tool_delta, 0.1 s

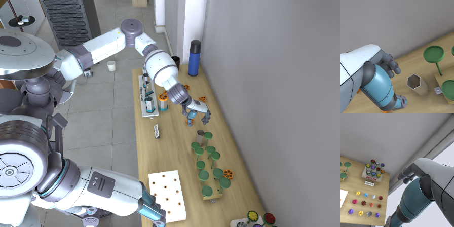R -94 484 177, 0 100 0, 99 0 -12, 119, tips 21 -14 152, 30 130 154, 6 130 155. L 155 938 833, 0 100 0, -95 0 -31, 61, tips 21 -17 153, 34 -98 155, 9 -99 154. Base. Camera 1931, 0 72 69, 100 0 0

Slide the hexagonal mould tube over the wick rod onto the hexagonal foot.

R500500500500500500500t500500500 L529489521501500499501t500500500i500500500m500500500 B500500500
